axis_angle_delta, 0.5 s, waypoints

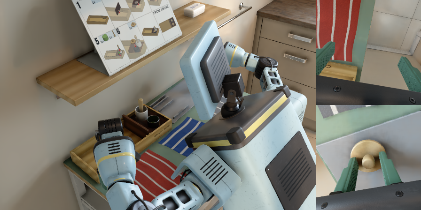R 588 -443 34, 0 1 -100, 1 100 1, 37. L 328 407 194, 0 0 -100, 0 100 0, 110. Base. Camera -299 819 1052, 57 -56 -61, -72 -69 -4

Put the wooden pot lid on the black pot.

right position: 0.0 0.0 0.0; rotation: -0.01 0.01 1.00 0.5; gripper: 2.2
left position: 0.0 0.0 0.0
